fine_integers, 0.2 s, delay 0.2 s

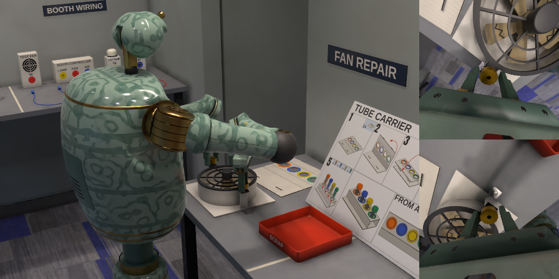R 385 -20 89, 0 1 -100, -69 -73 0, 44. L 405 225 90, 0 0 -100, -92 -39 0, 44. Base. Camera -536 -1469 911, 45 82 -36, 87 -50 -4
38497,-1960,8939,-29134,11555,86,4435,40476,22547,8975,26148,-17387,-14,4441,0,0,0

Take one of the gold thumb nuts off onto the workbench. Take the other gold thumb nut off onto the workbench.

38546,-1958,8975,-29491,10670,146,0,40504,22577,9037,26669,-16626,12,0,16,14,0
